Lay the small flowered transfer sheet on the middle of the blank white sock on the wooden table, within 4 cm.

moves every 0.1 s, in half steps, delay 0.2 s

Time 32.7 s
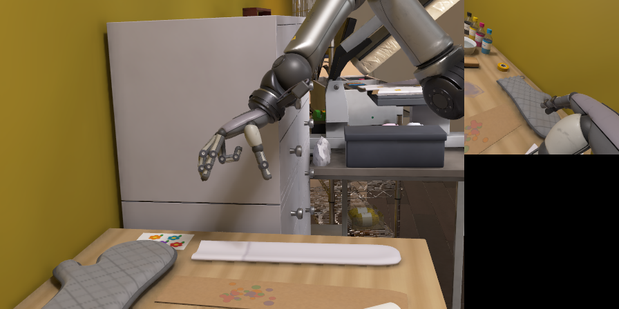C513 R499560479496592461401492491081t513489603i520589604m505590605r491533555e568480542

hold
hold
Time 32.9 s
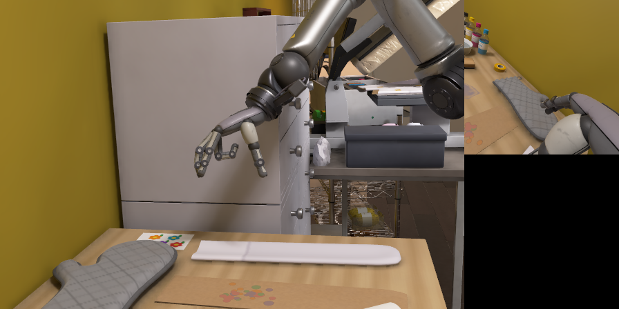C513 R498560479495592461401491491081t513489603i520589604m505590605r491533555e569479541

hold
hold
R503498498
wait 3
R503502498502502499500
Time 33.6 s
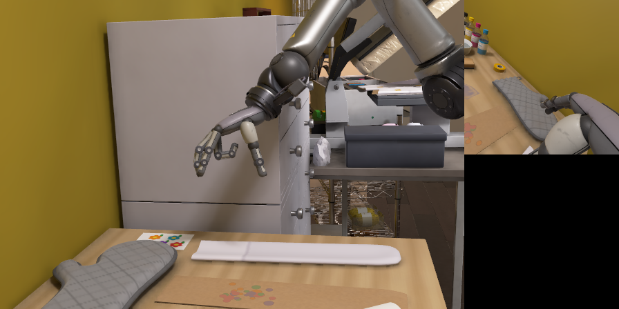C513 R498559479495592461401491491081t513489603i520589604m505590605r491533555e569479541

R503508501501502497500
R502518503500504493500
R502526508501506490500
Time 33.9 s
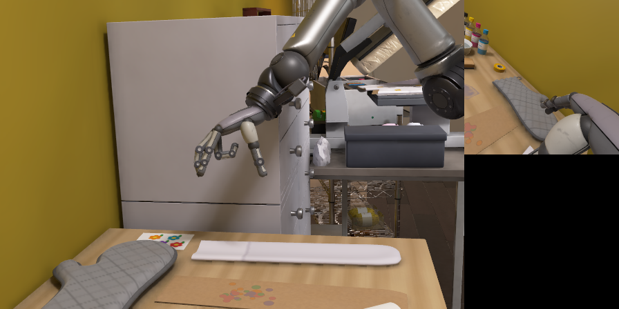C513 R498559479495592461401491491081t513489603i520589604m505590605r491533555e569479540

R502534511502506487500e496504474
R503540512502508485500e495506468
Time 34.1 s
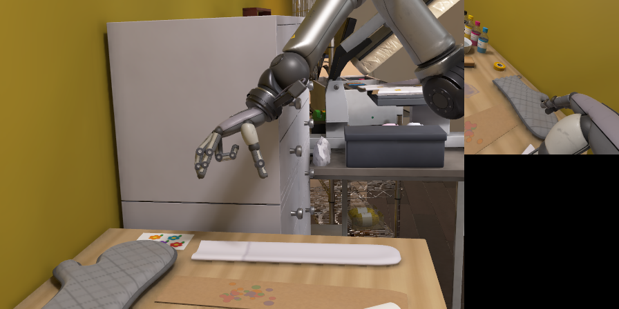C513 R498561480496592461401492492081t513489603i520589604m505590605r491533555e569479540

R502544511501510486500e493508462
R498544513501512486500e491510459
